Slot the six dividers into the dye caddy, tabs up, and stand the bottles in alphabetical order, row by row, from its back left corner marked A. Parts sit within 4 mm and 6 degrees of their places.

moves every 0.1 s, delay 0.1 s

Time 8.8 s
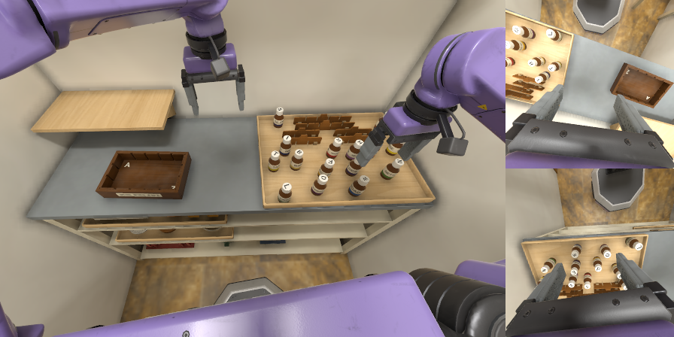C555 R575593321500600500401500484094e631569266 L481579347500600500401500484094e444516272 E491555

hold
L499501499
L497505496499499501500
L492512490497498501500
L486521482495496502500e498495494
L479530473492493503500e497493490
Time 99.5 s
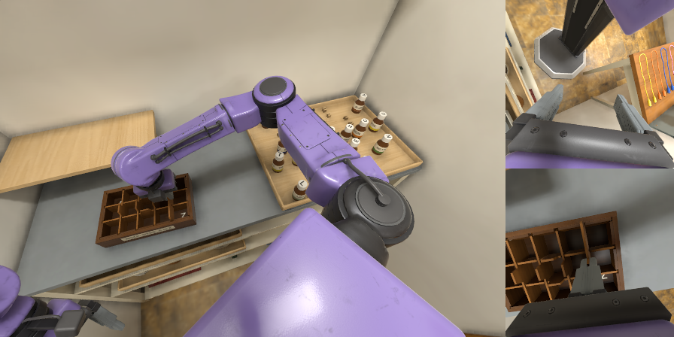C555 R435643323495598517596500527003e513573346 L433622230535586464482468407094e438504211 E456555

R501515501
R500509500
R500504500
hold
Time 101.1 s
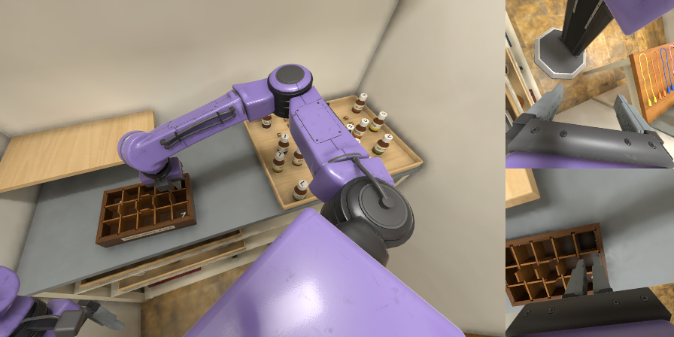C555 R441635327495598518597500526015e521568348 L434622230535586464482468407094e438504210 E456555

R567484544505508500500e574496506
R569489544506509500500e577500500
R570493544507509500500e578505493
R570495544507509500500
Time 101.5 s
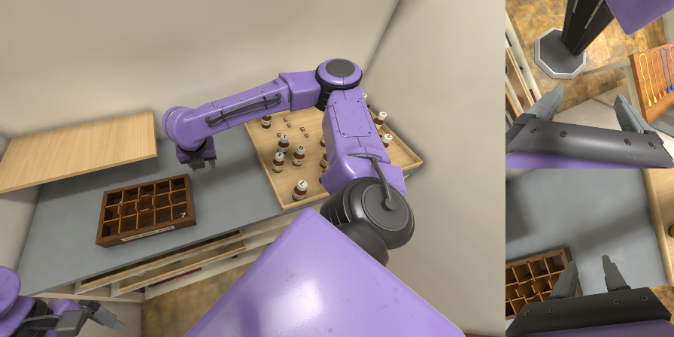C555 R463628342495597524598501518046e546566351 L433622230535586464482468407094e438504210 E456555

R570497545507510500500
R571498545507510500500
R571499545508510499500
R571500545508510499500
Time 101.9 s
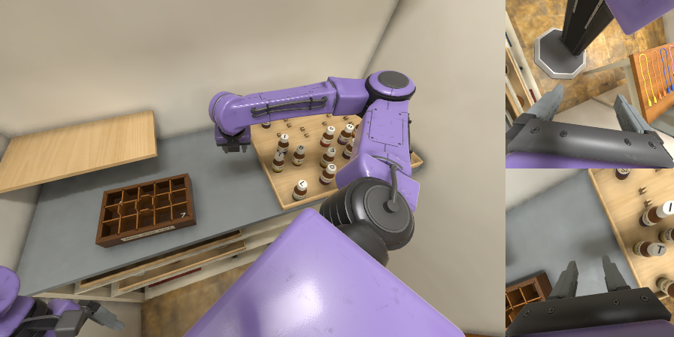C555 R486626357497595532600501507046e572569345 L433622230535586464482468407094e438504210 E456555

R571500545508510499500
R571500545507510499500
R571500545508510499500
R571501545508510498500e536511460
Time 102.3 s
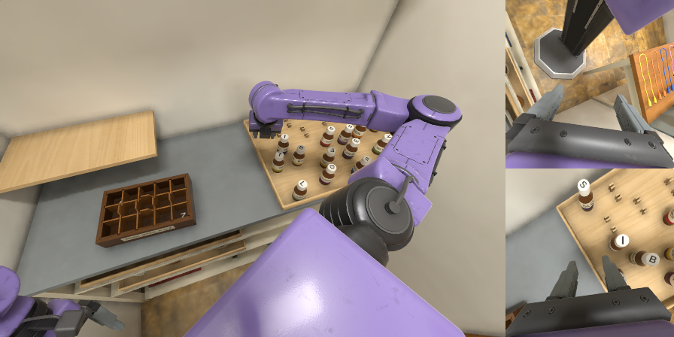C555 R513626375502591541600501495046e592574331 L433622230535586464482468407094e438504210 E456555

R572500545508510498500e528510463
R572500545508510498500e523508466
R572499546508510498500e518507471
R572500545507509498500
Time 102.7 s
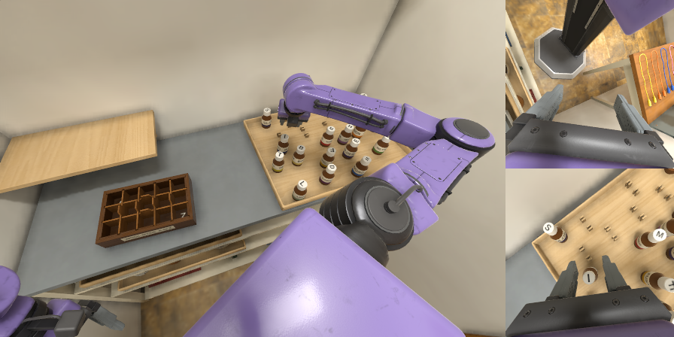C555 R537626390508587549599500483046e602578318 L433622230535586464482468407094e438504211 E456555

R572500545507509498500
R572499545508510498500
R571499545508510497500
R571499545508510497500
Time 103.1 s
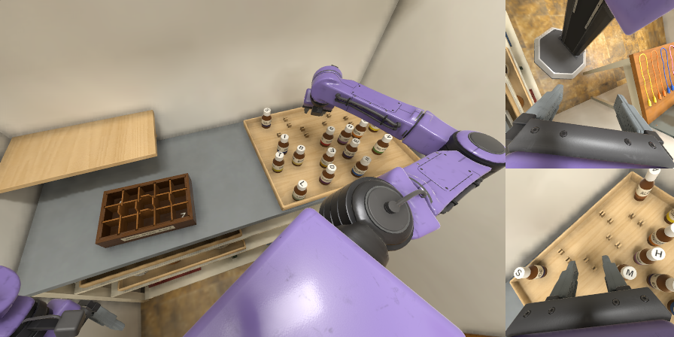C555 R562626406515583554596500472046e606580311 L433622230535586464482468407094e438504210 E456555

R572500545508509497500
R572500545508509497500
R572500545508509496500
R571500544507509496500
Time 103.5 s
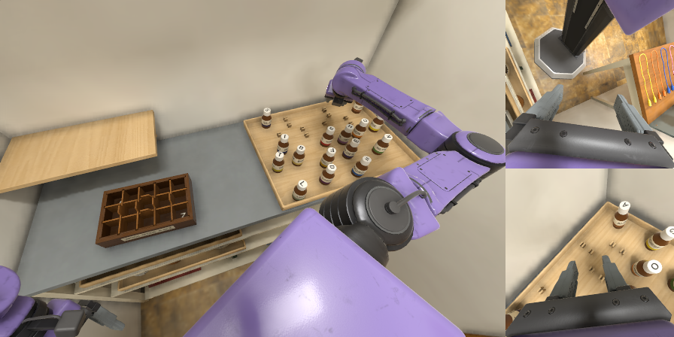C555 R583626419523578558593500463046e606581311 L433622230535586464482468407094e438504210 E456555

R571501544506509496500
R569503543505507497500
R566505542505505498500
R557507535504503498500
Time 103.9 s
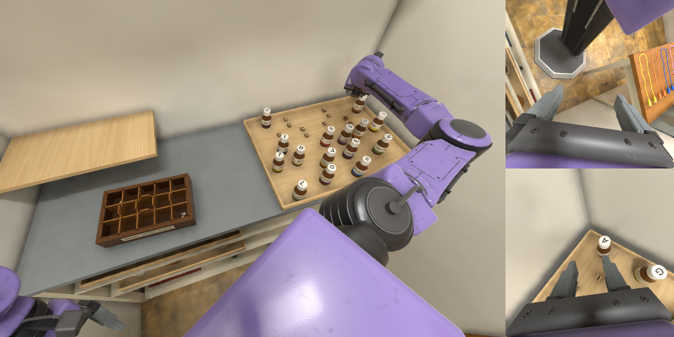C555 R610627436532573560588500453046e602579319 L433622230535586464482468407094e438504210 E456555

R544509527
R528509517
R515507509
R506505504
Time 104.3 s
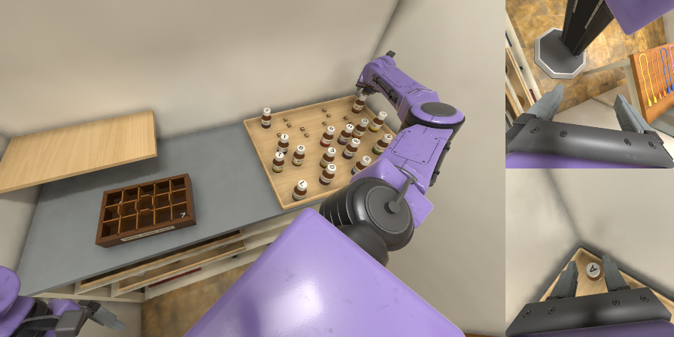C555 R624631445534571561587500451046e594576329 L433622230535586464482468407094e438504210 E456555

hold
R500502500
hold
hold
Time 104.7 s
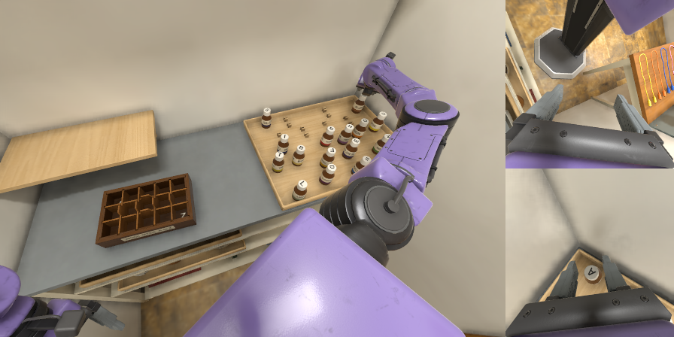C555 R625632446534571562587500451046e592576331 L433622230535586464482468407094e438504210 E456555

hold
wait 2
R500507500500501500500
R499515499
R499521499
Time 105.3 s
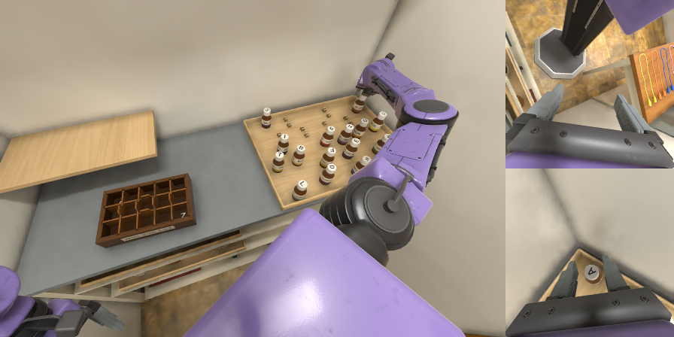C555 R625633446535571562587500451046e592576331 L433622230535586464482468407094e438504211 E456555

R500522500
R500518500
R500512500
R500507499
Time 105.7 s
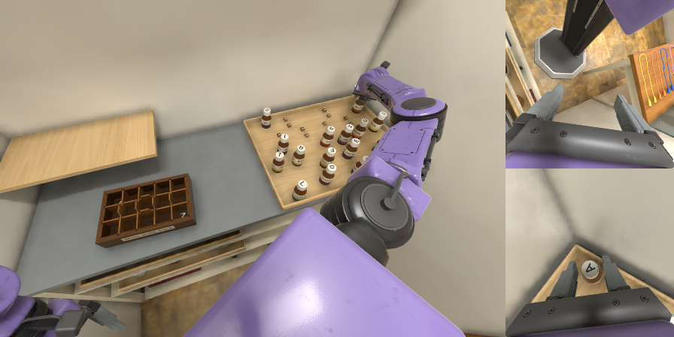C555 R624640446535571561587500451046e590577333 L433622230535586464482468407094e438504210 E456555

hold
hold
R500500500500500500460
R500499500500500500460
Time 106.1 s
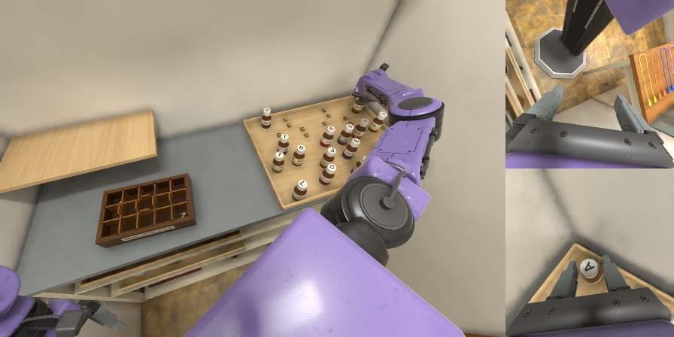C555 R624642446535571562587500451046e589577334 L433622230535586464482468407094e438504210 E456555

R500499500500500500460
R500499500500500500490
R500499500500500500490
R500499500500500500490
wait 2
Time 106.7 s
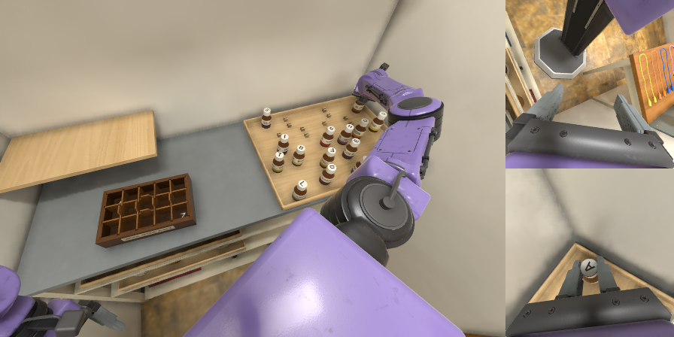C555 R624642446535571561587500451028e589577334 L433622230535586464482468407094e438504210 E456555

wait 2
R499486499
R498471499
R494453497500499500500
R488443495
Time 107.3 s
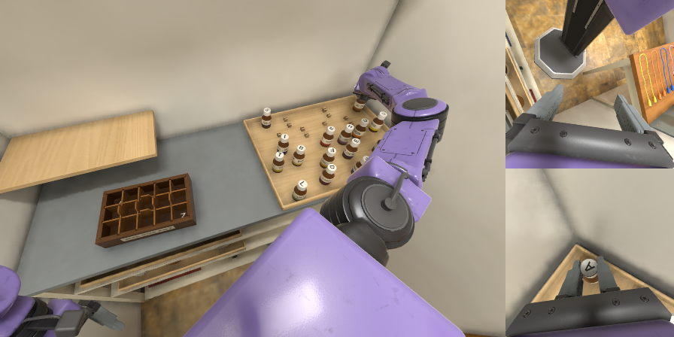C555 R624638445535571561587500451028e591576332 L433622230535586464482468407094e438504210 E456555

R478440490501497500500
R468443486501496500500
R458451481501495500500
R450459478500494500500
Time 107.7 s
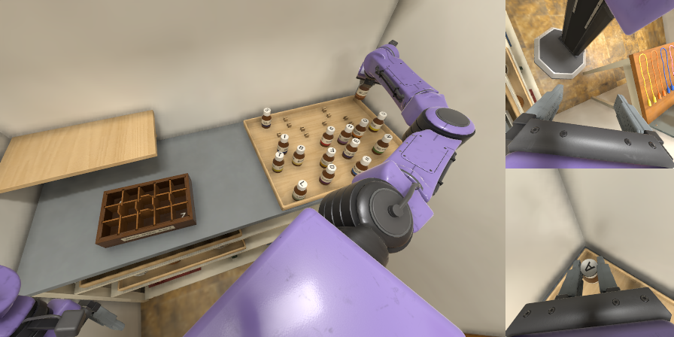C555 R618619443533571563588500453028e598578324 L433622230535586464482468407094e438504211 E456555

R444468476500492500500
R440475475499491500500
R437481473499490500500
R435486472499489500500
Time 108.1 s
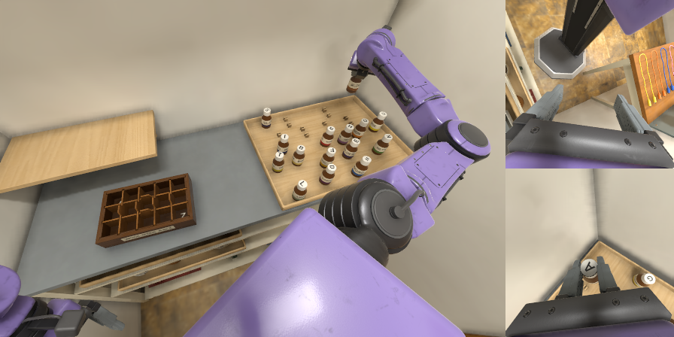C555 R600606435528570566592500461028e603580318 L433622230535586464482468407094e438504211 E456555

R435491472500489500500
R434494471499489500500
R434497471499489500500
R434499471499489500500
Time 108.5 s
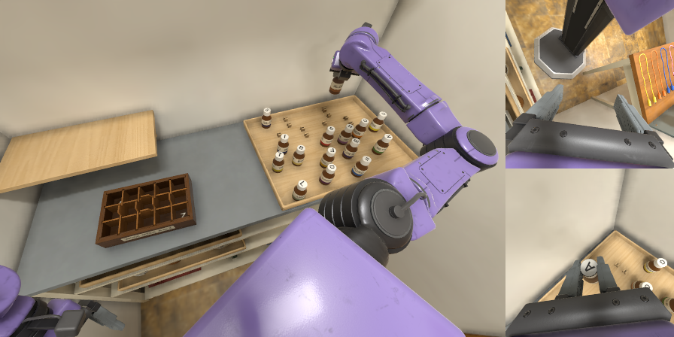C555 R578602425520570569596500472028e604581314 L433622230535586464482468407094e438504211 E456555

R434501471499489501500
R434501470499489501500
R434502469499489500500
R434502469499489500500
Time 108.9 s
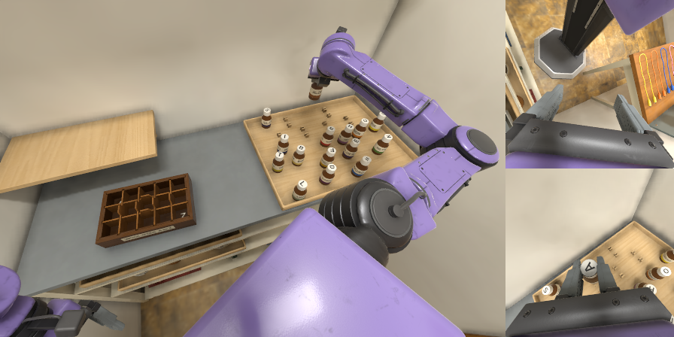C555 R559601417512570570599500483028e604580315 L433622230535586464482468407094e438504210 E456555

R434502469499489500500
R434501469500489500500
R435501468500489500500
R436501468500489500500
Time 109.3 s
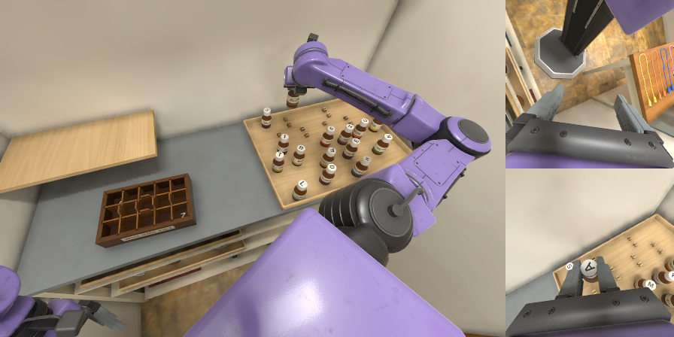C555 R534602405502570571600500497028e601578320 L433622230535586464482468407094e438504210 E456555

R436501468499489500500
R436500468499489500500
R437500468500489501500
R437500467500489501500
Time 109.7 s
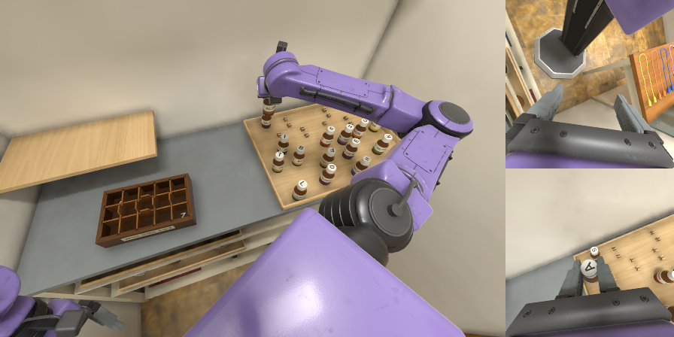C555 R512602394493571571600499510028e594574329 L433622230535586464482468407094e438504211 E456555

R438500467500489500500
R437500467500489500500
R437500467500489500500
R437499466500489500500
